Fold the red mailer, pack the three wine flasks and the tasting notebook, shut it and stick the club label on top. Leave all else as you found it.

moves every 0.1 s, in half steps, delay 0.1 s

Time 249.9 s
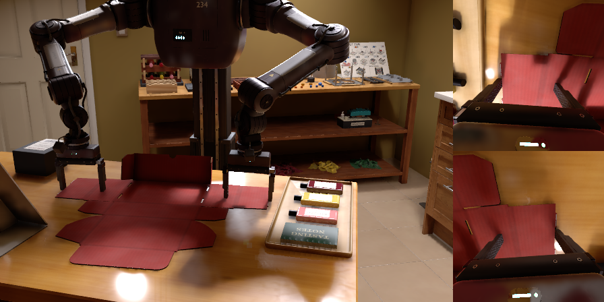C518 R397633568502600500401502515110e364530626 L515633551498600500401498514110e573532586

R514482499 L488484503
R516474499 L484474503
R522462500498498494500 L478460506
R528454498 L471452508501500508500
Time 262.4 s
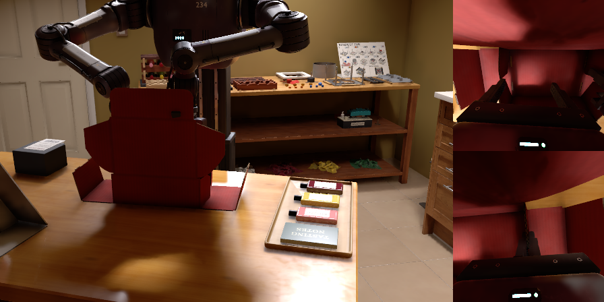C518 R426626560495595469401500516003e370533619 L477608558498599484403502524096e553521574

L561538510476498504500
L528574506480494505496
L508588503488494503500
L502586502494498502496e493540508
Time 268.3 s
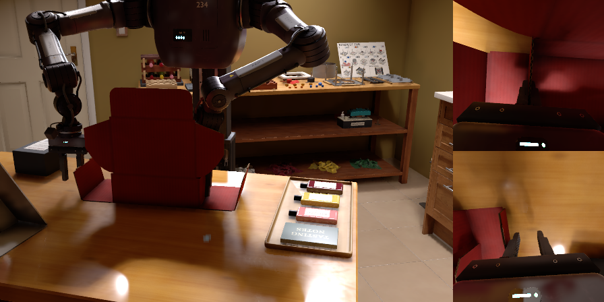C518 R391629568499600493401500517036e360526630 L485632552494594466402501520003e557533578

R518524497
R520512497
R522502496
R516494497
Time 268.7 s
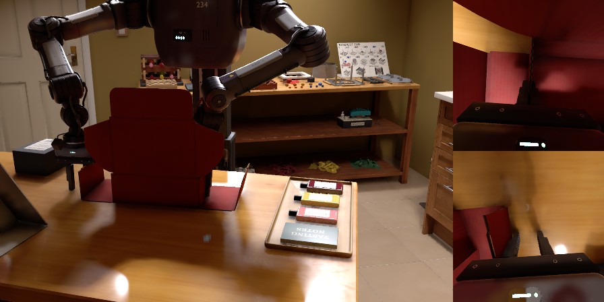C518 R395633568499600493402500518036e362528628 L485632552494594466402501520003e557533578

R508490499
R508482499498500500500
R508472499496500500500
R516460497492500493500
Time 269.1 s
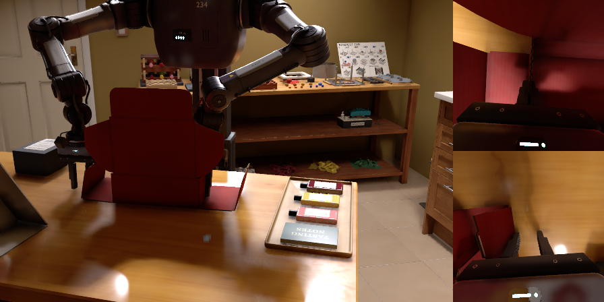C518 R396630568498600492402499518035e361527628 L485632552494594466402501520003e558533578

R524450496491500487500
R541442491487500479500
R559444488484500469500e477484537
R573454485481500459500e477490543
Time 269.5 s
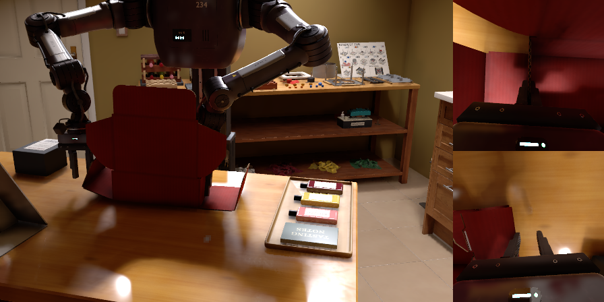C518 R402619567511598483403514518035e356524635 L485631552494594466402501520003e558533578

R571472485483502457500
R567488487483502455500
R557494488485502453500
R538488495486502445500
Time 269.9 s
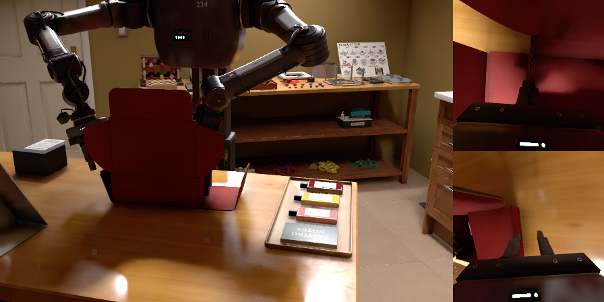C518 R415615564538588472411543516036e353526644 L485631552494594466402501520003e557533578

R522480498486502441500
R524484498491500461500
R538492495
R545498491500500500500
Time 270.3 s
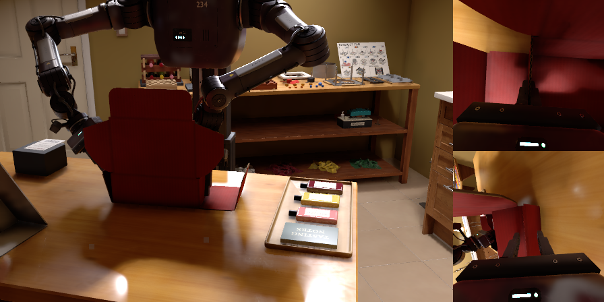C518 R421612564564569466431571512036e352529650 L485631552494594466402501520003e558533578

R539502493500500504500
R520502497
hold
hold
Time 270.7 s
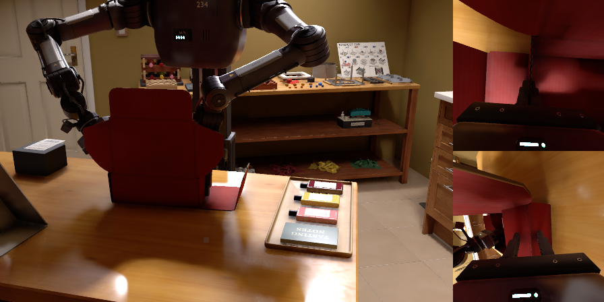C518 R427612563563570466429570512036e353530648 L485631552494594466402501520003e557533578

hold
hold
R504502500
hold
hold
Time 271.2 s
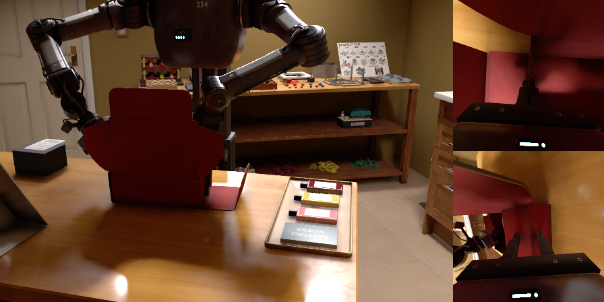C518 R427612563563570466429570512036e353531648 L485631552494594466402501520003e557533578

hold
R508520499505504538492e511490461
R510536499509506577500e530488416
R504538498506504583500e547496399
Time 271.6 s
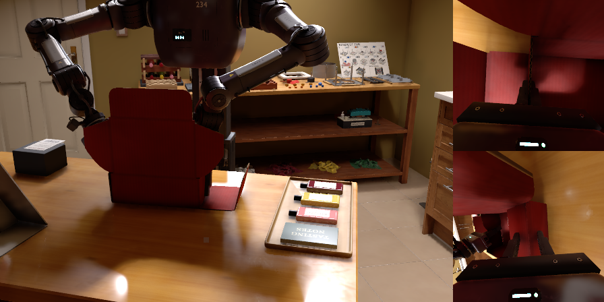C518 R428617563534588467410541516032e356529639 L485631552494594466402501520003e557533578

R498540498501502574500e561508400
R496536494496496564500e564510410
R493530491494490554500
R484524495493492544500
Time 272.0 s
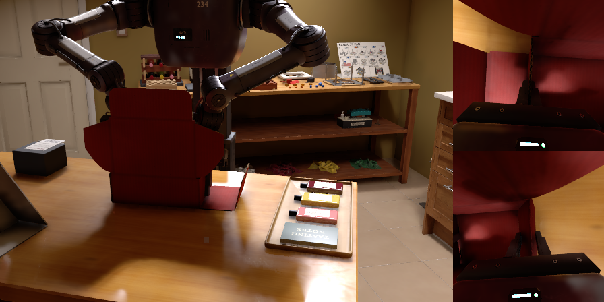C518 R428623562498594465401502512029e368530621 L485631552494594466402501520003e557533578

R478520498494496536497
R474516502494500530500
R472514502496500528500
R472510504498500524500
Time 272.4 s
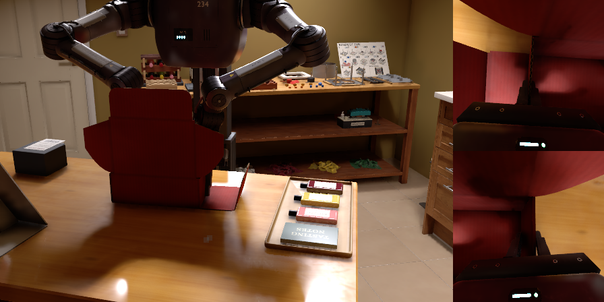C518 R425625562477588459403479510027e376533615 L485631552494594466402501520003e557533578

R474508502499500518500
R478512502499500512500
R482516503
R484524501
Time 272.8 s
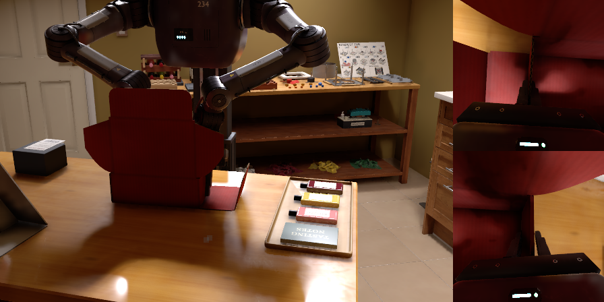C518 R424626562473586458404475510027e378534613 L485631552494594466402501520003e557533578

R486532501e510508495
R486532501
R488538501
R488540501
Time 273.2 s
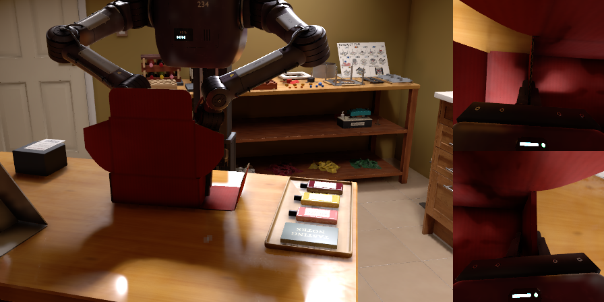C518 R424629562472587459404474510027e379535613 L485631552494594466402501520003e557533578

R488540501
R488540501
hold
hold
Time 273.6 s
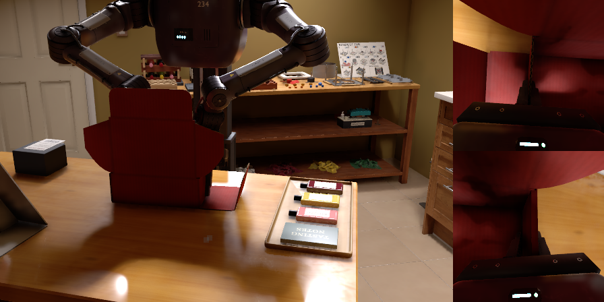C518 R424629563473588461404475510027e379535612 L485631552494594466402501520003e557533578

R490526497
R492518497 L502522502500502496511
R492516495
R492516495
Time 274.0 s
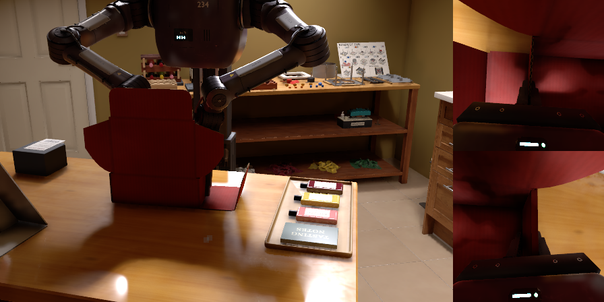C518 R424629563472588461404474510027e379535612 L485632552494594467402501520012e557533578

hold
L504514504
L502492500
L500464498e504478494
